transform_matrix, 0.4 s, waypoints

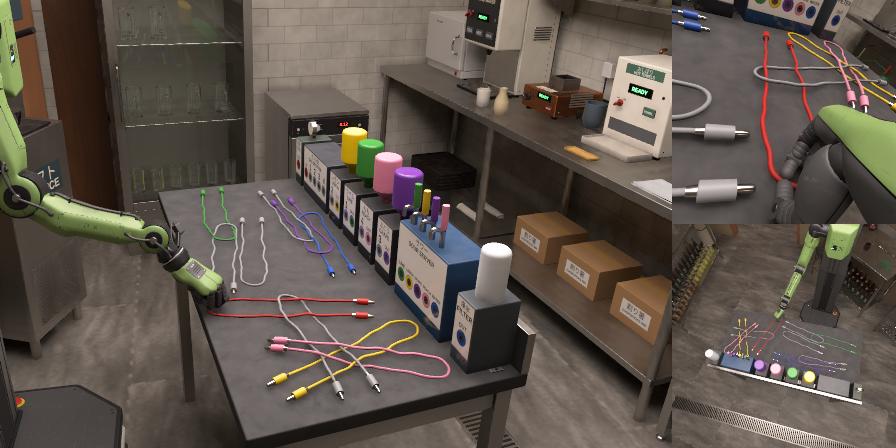R 534 -298 -4, 12 17 -98, 82 -57 0, 0, tips 18 36 106, 19 53 108, 6 44 65, -10 41 58. Base. Camera 482 -1651 845, 23 88 -42, 97 -23 4
matrix: 0.560 0.820 0.117 0.534 0.802 -0.572 0.171 -0.298 0.207 -0.001 -0.978 -0.004; gripper: 0.000; thumb: 0.018 0.036 0.106; index: 0.019 0.053 0.108; middle: 0.006 0.044 0.065; ring: -0.010 0.041 0.058
base: 0.000 0.000 0.000

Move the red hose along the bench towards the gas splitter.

matrix: 0.562 0.820 0.109 0.532 0.803 -0.573 0.168 -0.298 0.200 -0.007 -0.980 0.011; gripper: 0.001; thumb: 0.018 0.039 0.105; index: 0.020 0.050 0.106; middle: 0.006 0.045 0.066; ring: -0.010 0.042 0.058
